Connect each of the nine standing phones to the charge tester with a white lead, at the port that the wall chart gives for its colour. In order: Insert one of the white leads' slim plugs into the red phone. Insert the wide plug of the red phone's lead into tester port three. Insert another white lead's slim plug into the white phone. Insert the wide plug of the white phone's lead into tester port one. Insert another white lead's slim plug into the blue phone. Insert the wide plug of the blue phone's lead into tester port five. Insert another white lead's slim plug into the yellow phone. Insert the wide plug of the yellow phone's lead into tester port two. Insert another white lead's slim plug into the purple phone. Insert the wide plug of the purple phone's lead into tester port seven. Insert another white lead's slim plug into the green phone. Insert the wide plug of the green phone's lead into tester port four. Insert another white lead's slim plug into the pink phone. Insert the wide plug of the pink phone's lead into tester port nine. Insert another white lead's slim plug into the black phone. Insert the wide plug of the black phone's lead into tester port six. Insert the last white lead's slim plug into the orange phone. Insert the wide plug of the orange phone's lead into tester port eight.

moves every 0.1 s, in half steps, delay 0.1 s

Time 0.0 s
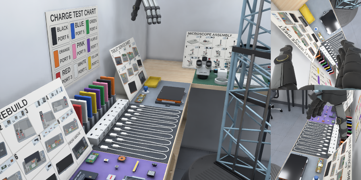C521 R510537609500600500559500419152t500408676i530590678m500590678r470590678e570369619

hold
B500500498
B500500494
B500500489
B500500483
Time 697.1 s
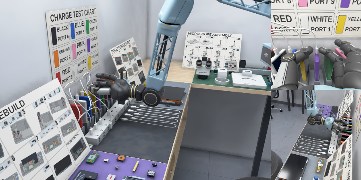C521 R454602521405500531531505595018t500478673i530569679m500520676r470568678e548492479

Rt500507501m500498501
Rt500505500
hold
Rm500499500
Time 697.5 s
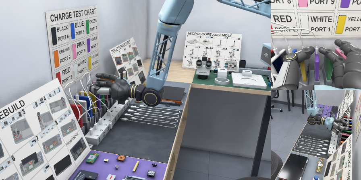C521 R454602521405500531531506595011t500485674i530569679m500519677r470568678e548492479

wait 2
R511498499
R522496494
R534494490
R543494487
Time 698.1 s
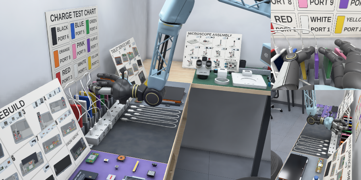C521 R456602520405500531531506595010t500485674i530569679m500518677r470568678e548491479

R556492485t500500501e508484482
R559492483t500499501m500500501e509484479
R537494488500500500500
R512498498t500499501m500500501
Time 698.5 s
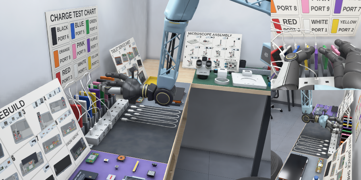C521 R467600517405500531531505595010t500485674i530569679m500518677r470568678e550488476

Rt500499501
Rt500499501
hold
hold
R539500487499498494500t500493500i500549483m500502500r500551483
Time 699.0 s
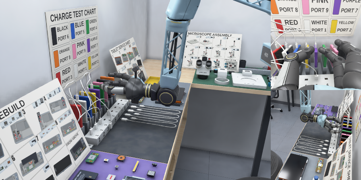C521 R469600517405500531531505595012t500483676i530569679m500519678r470568678e550487476

R579500474498498488500t500490500i500553480m500505500r500554481
R596502466498498485500t500491500i500542483m500505500r500544482e520466475
R591510467500500488500i500518488r500517489e516482471
R588520464500500491500i500507495r500506495e509498472
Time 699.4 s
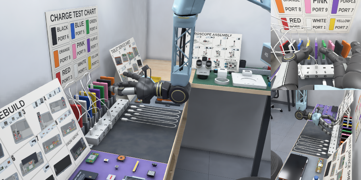C521 R482600512405508530530504595023t500476676i530618662m500522678r470619662e553481473

R586524465500498491500e505506472
R583530464498498488500e505506472
R579536465496498481500
R561538470495498475500i500502498
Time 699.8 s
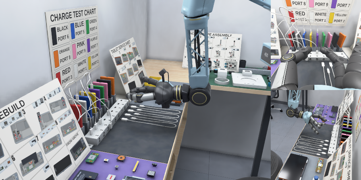C521 R501605504405516528529502596027t500474676i530623658m500524678r470624657e555481467

R542536481494498469500
R525530488492498465500
R514524492492498465500
R503520498491500464500
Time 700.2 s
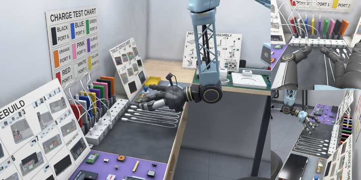C521 R511614499410536526528501596027t500474676i530623659m500524678r470624657e557475467

R500516500492500465500
R498508501494498478500
hold
R499500498
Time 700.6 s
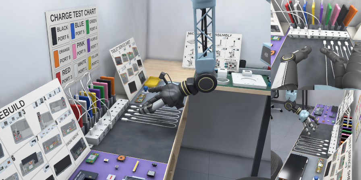C521 R512618499420555523527500596027t500474676i530623659m500524678r470624657e561465474

hold
hold
hold
R489508476e503506477
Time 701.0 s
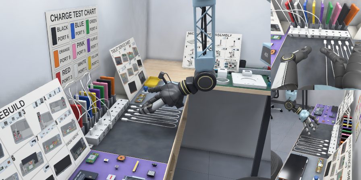C521 R512618499420556523527500596027t500474676i530623659m500524678r470624657e561464474

R478514453
R472518438
R476518445
R484510468
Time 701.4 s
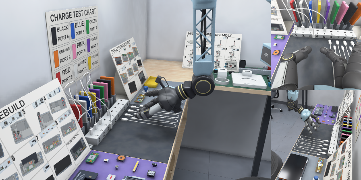C521 R508620490420556522527500596027t500474676i530623659m500524678r470625657e562466468

hold
hold
hold
hold
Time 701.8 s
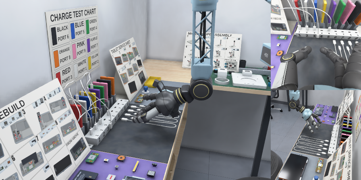C521 R506621486420556523527500596027t500474676i530623659m500524678r470624657e562467466

R479500507
R457500517
R447500523
R448498525e494500517
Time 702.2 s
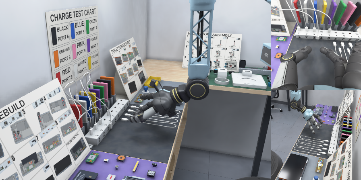C521 R501621488420556523527500596027t500474676i530623659m500524678r470624657e561468468

R448496522
R447498521
R448500522
R453498522
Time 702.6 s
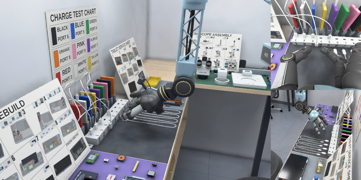C521 R490621493420556523527500596027t500474676i530623659m500524678r470624657e560468472

R470498512
hold
hold
hold
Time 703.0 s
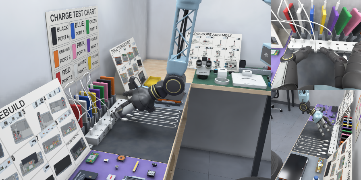C521 R483621496420556523527500596027t500474676i530623659m500524678r470624657e558469475

hold
R482514508
R466524512
R469522511
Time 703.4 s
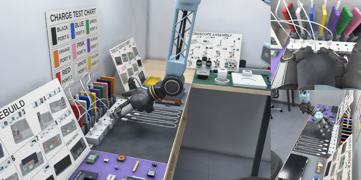C521 R481623497420556523527500596027t500474676i530623659m500524678r470625657e558470475

R486510503
R496502500
hold
hold
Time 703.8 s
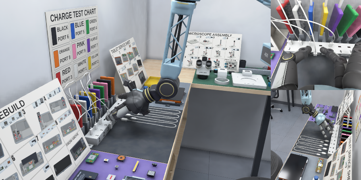C521 R477625497420556523527500596027t500474676i530623659m500524678r470625657e556474476

hold
Rt500510500m500493501
Rt500514500m500492501
Rt500514499m500492500
Rm500490498
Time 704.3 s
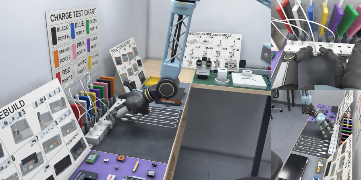C521 R477625497420556523527500596016t500480676i530623659m500519679r470625657e556474476

Rt500505499m500491498
hold
hold
hold
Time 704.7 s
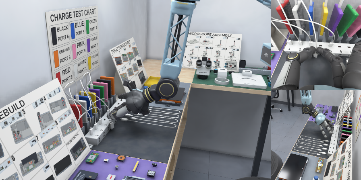C521 R477625497420556523527500596001t500488675i530623659m500512678r470625657e556474476

hold
R509482495e510484490
R517468490
R521474484
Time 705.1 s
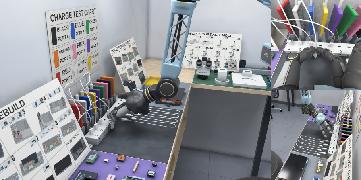C521 R478624497420556523527500596001t500487675i530623659m500511678r470625657e556472476

R521494484
R512502489
hold
hold
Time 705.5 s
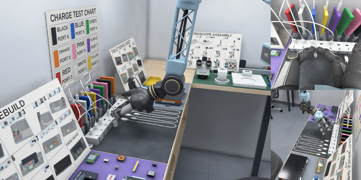C521 R482621494420556523527500596001t500487675i530623659m500511678r470625657e559469473

hold
hold
hold
R508504507500496500500
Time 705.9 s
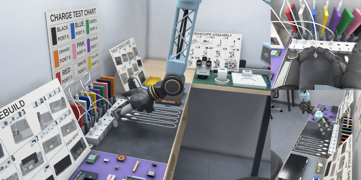C521 R482621494420556523527500596001t500487675i530623659m500511678r470625657e559469473

R518508511500490500500
R524512514500488500500
R523512512500490500500
R515510506498494501500
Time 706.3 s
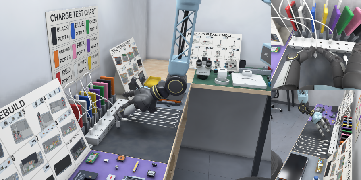C521 R485622496419556518522499598001t500487675i530623659m500511678r470625657e557470477

R505510504
R490510506500498500500
R478510506
R473510506
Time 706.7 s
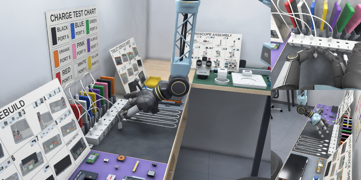C521 R486625497418556516519500598001t500487675i530623659m500511678r470625657e556472479

R473510509
R473512509e494514501
R474514508
R474514508
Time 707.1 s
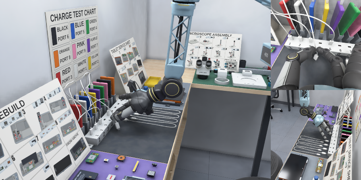C521 R480627499418556515518500598001t500487675i530623659m500511678r470625657e554475480

R476514507
R485510506
hold
R500498500
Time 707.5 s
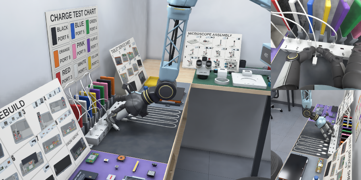C521 R475630500419556515518500598001t500487675i530623659m500511678r470625657e553478481

hold
hold
Rt500497500m500502500
Rt500493500m500506500
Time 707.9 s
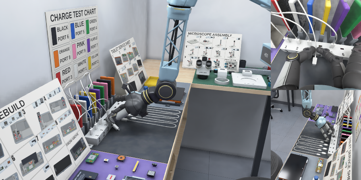C521 R475630500419556515518500598001t500487675i530623659m500511678r470625657e553478481

Rt500488500m500511500
R502498499t500487500m500512500
R517490497t500491500
R533484493500502500500m500504500
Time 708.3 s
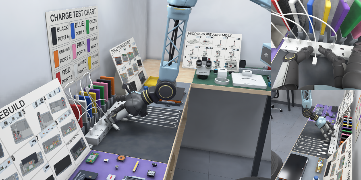C521 R475630500419556515518500598019t500478676i530623659m500520678r470625657e553478481

R542484490500504500500t500499500
R541490488500506500500
R539494487500508500500e511490471
R539492487500508500500e512490468
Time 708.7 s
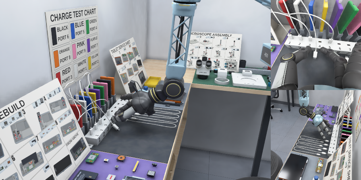C521 R483627498419556517521500598027t500474676i530623659m500524678r470625657e555474479

R541490486500508500500
R537492488500508500500
R523496492
hold
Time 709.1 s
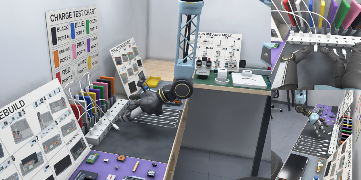C521 R491625495420556522526500596027t500474676i530623659m500524678r470625657e557471474

hold
hold
R500500500
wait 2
R490508503498502488500t500503500i500502498m500497500
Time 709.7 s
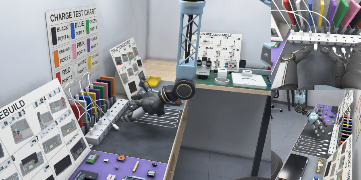C521 R492625495420556522527500596027t500474676i530623659m500524678r470625657e558471473

R478514506492502474500i500501499m500496499r500499501
R476514507489502469500t500509497i500499501m500486495r500495505
R479510507491502468500t500501500i500502498m500499500r500501500
R481510504491500468500t500504499i500501499m500494499r500499501
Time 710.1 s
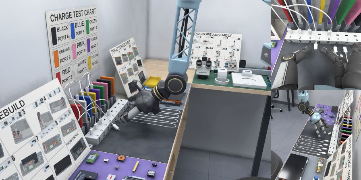C521 R489628496429568521529500596019t500477675i530622660m500519677r470624658e559467477

R480508505491500468500t500498502i500503497m500506503r500502498
R480510509491502468500t500498501i500504496
R481510506491502468500r500503497
R481510504491502468500r500504496
